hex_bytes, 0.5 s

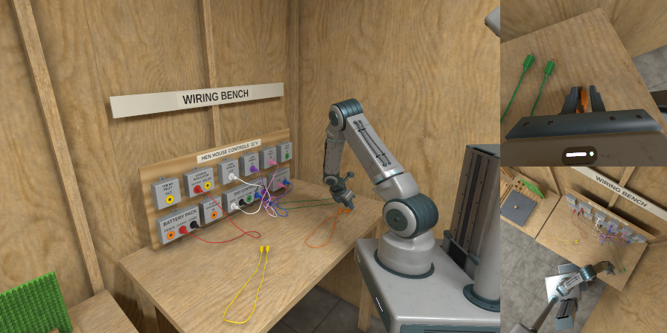R 453 624 1231, 50 82 28, 48 1 -88, 23. Base. Camera 658, -2 31 95, 100 5 0

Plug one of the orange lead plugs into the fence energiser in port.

7AE80386E800800800CB1800800800
